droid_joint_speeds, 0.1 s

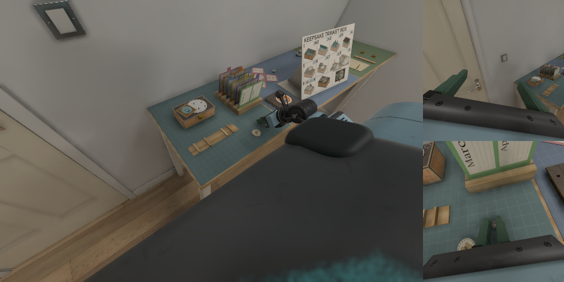R joints 3 49 21 108 -127 54 -1, 454 -528 21, 67 2 -74, 3 -100 0, 13. L joints 49 64 55 123 -77 85 -16, 338 432 551, 87 -48 -7, -47 -79 -39, 110. Torso joints 433. Base. Head -34 53. Camera 161 -42 533, 50 -34 -80, -56 -83 0

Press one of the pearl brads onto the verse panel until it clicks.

[-0.03, 0.08, 0.11, 0.11, 0.06, 0.12, 0.07, 1.00, 0.00, 0.00, 0.00, 0.00, 0.00, 0.00, 0.00, 0.00, 0.000, 0.000, 0.000, 0.00, 0.00, 0.00]
